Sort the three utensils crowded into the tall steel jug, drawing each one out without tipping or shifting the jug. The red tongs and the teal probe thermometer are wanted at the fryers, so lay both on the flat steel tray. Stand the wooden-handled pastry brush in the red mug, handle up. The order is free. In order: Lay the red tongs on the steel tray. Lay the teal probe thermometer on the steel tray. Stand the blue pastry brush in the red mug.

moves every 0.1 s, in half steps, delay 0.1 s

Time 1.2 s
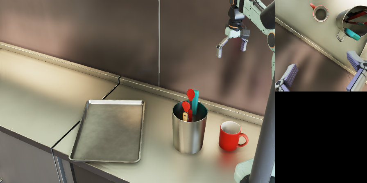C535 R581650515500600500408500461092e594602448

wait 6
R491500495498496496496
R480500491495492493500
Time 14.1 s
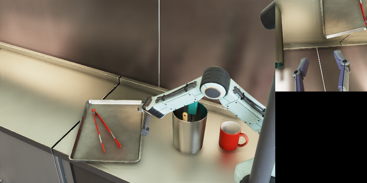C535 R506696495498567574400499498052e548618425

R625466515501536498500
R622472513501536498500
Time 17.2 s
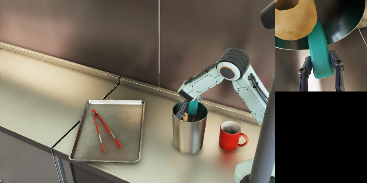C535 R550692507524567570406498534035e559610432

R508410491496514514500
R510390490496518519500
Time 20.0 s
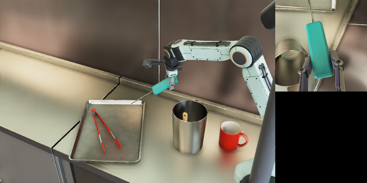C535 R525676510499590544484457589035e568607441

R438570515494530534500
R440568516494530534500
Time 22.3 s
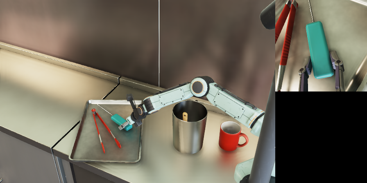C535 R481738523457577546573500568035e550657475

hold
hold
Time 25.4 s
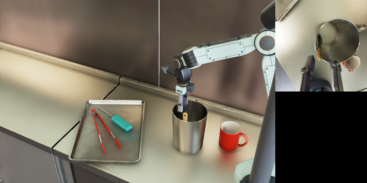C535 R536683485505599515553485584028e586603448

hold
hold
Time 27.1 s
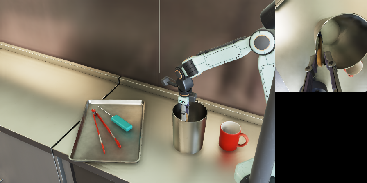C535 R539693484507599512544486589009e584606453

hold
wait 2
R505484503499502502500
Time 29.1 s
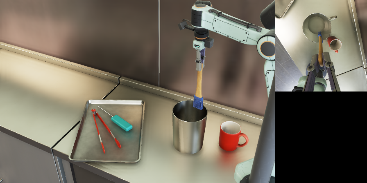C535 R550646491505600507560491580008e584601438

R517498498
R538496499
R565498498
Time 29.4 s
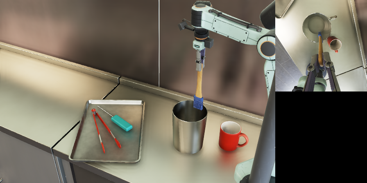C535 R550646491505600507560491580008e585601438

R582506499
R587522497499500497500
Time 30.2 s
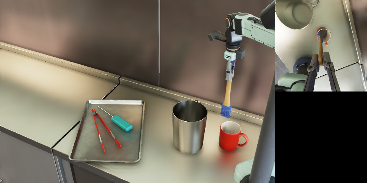C535 R577658490506600507560491579008e597598424

R523530500
hold
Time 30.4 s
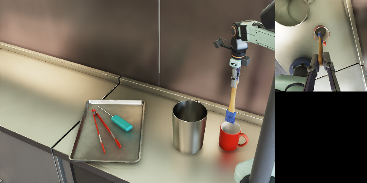C535 R581664489505600506560492580008e598597423

hold
hold
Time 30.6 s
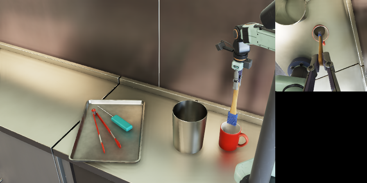C535 R583666489505600507560491580008e598597423

R499514497501500498500
R496532495
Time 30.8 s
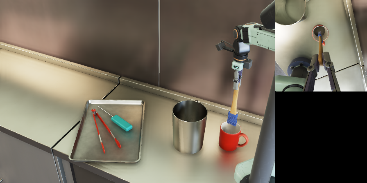C535 R583666489506600507560491580008e598597423

R493558492501500498500
R492572491504500498500
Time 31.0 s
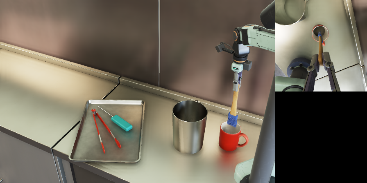C535 R582668489506600507560491580008e598597423

R491580488
R492578486504500498500
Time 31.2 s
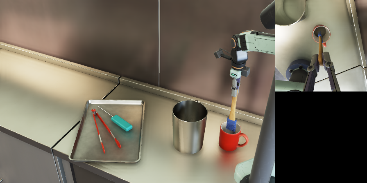C535 R582674488507599508560490579008e597598425

R492568486504500498500
R493556489
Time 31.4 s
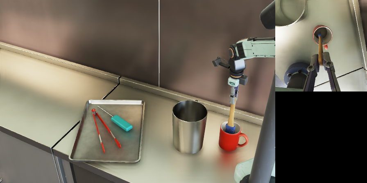C535 R581682487508599509560488579008e597598427

R493546492
R493536492501500498500
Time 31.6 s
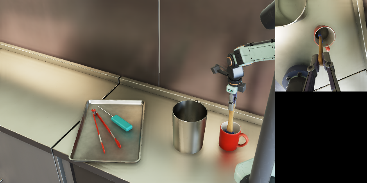C535 R580687486508599510560487579008e596598430

R497524494
R498510496
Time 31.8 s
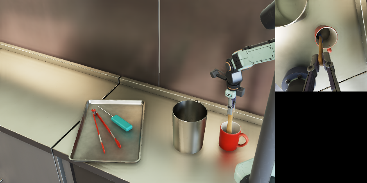C535 R580691485509599510560487579008e596598432

hold
hold
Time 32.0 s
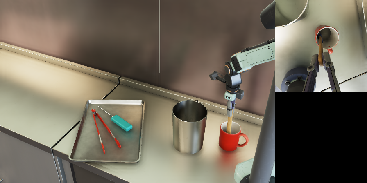C535 R579692485509599511560486579008e595598433

hold
R500500500500500500518
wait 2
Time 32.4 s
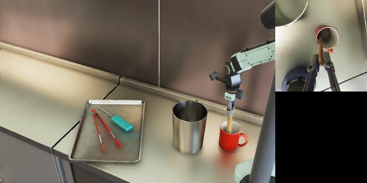C535 R579692485509599510560486579008e595598433

hold
hold
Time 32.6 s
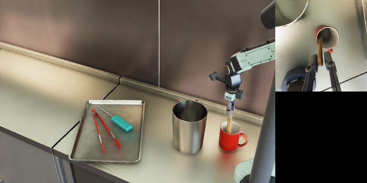C535 R579692485509599511560486579021e595598433

hold
hold
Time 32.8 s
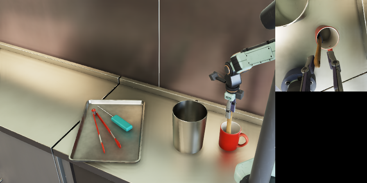C535 R579692485509599510560486579026e595598433

hold
R498482499
R498460496
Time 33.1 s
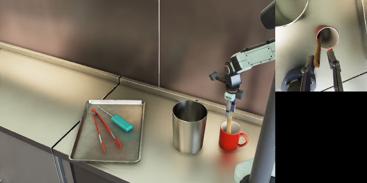C535 R579692485509599511560486579026e595598433

R494430494
R493410492
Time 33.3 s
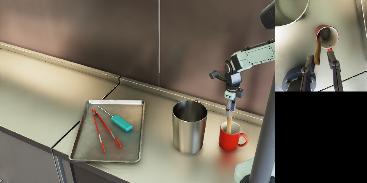C535 R579689484509599510560486579026e596598430

R494396494
R496394495
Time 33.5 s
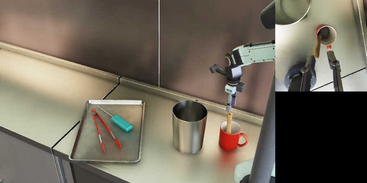C535 R578682484509599511560486579026e597598425

R498410496
R499432497500500500500
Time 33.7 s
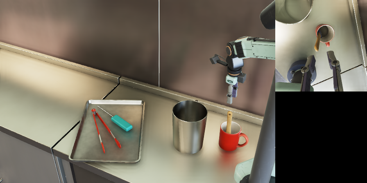C535 R578672483509599511560486579026e598598420

R500462500
R500484500
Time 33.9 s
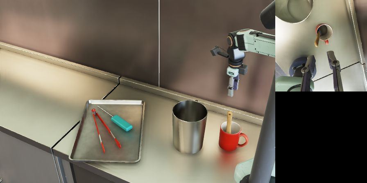C535 R578665483509599511560486579026e598598417

hold
hold
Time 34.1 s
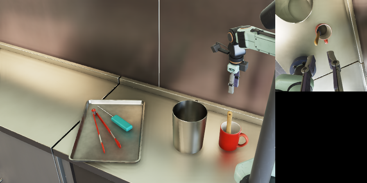C535 R578663483509599511560486579026e599598417

hold
hold
hold
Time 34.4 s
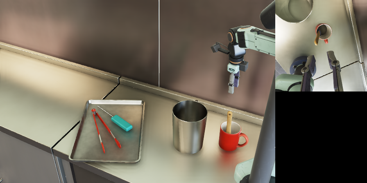C535 R578663483509599511560486579026e599598417

hold
hold
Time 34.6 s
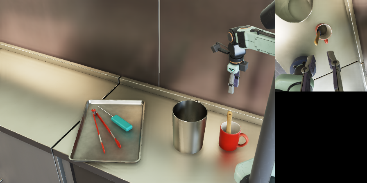C535 R578663483509599511560486579026e599598417

hold
hold
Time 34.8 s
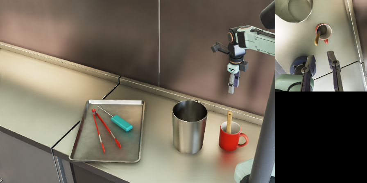C535 R578663483509599511560486579026e599598417

hold
hold
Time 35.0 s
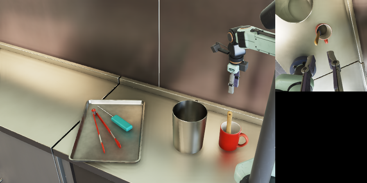C535 R578663483509599511560486579026e599598417

hold
hold
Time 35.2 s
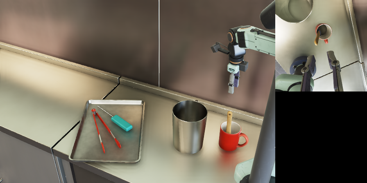C535 R578663483509599511560486579026e599598417

done
